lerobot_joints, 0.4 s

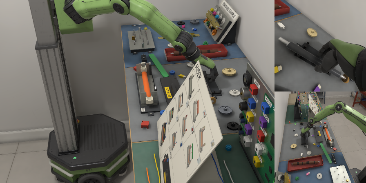R joints -56 132 69 20 135, 590 -506 37, -3 1 -100, 100 -5 -3, 37, tips 15 21 124, 24 73 126, 6 72 125, -10 40 66. Torso joints 601. Base. Camera 176 -1815 843, 8 84 -53, 99 -13 -6
{"j1.pos": -55.9, "j2.pos": 132.3, "j3.pos": 68.6, "j4.pos": 19.8, "j5.pos": 134.8, "grip.pos": 38, "thumb_x.pos": 15.1, "thumb_y.pos": 20.8, "thumb_z.pos": 124.5, "index_x.pos": 23.8, "index_y.pos": 72.9, "index_z.pos": 125.8, "middle_x.pos": 6.3, "middle_y.pos": 72.5, "middle_z.pos": 125.5, "ring_x.pos": -10.0, "ring_y.pos": 40.1, "ring_z.pos": 66.4, "t1.pos": 601.2, "forward.pos": 0.0, "left.pos": 0.0, "turn_left.pos": 0.0}

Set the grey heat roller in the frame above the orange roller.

{"j1.pos": -57.3, "j2.pos": 132.9, "j3.pos": 68.7, "j4.pos": 18.3, "j5.pos": 135.6, "grip.pos": 38, "thumb_x.pos": 15.4, "thumb_y.pos": 20.8, "thumb_z.pos": 124.8, "index_x.pos": 23.7, "index_y.pos": 72.8, "index_z.pos": 125.9, "middle_x.pos": 6.3, "middle_y.pos": 72.7, "middle_z.pos": 125.5, "ring_x.pos": -9.8, "ring_y.pos": 40.1, "ring_z.pos": 66.0, "t1.pos": 601.2, "forward.pos": 0.0, "left.pos": 0.0, "turn_left.pos": 0.0}
